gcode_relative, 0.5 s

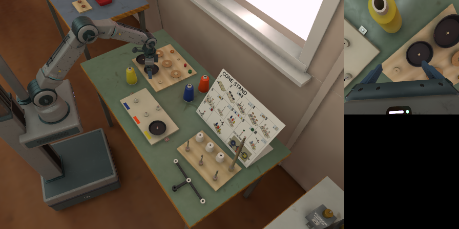R 646 95 90, 0 1 -100, 44 90 0, 110. Base. Camera 339 -1008 1236, 21 54 -82, 93 -37 0

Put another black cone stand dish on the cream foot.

G91 G1 X13.8 Y52.3 Z-15.2
